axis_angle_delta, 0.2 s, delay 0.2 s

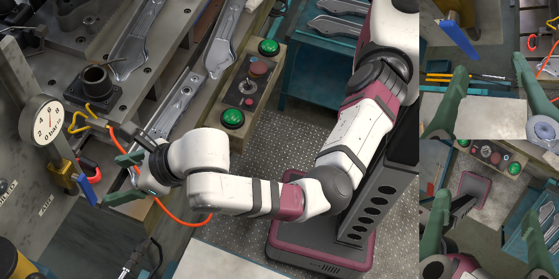R 264 -296 1351, 18 20 -96, 9 -98 -19, 100. L 500 565 1320, 75 8 -65, 12 -99 1, 62. Camera 233 877 2023, 17 -52 -84, -96 -29 -1

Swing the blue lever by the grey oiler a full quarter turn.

right position: 0.0 0.0 0.0
left position: 3.7 3.1 -2.8; rotation: 0.23 -0.92 -0.33 6.3; gripper: 1.1
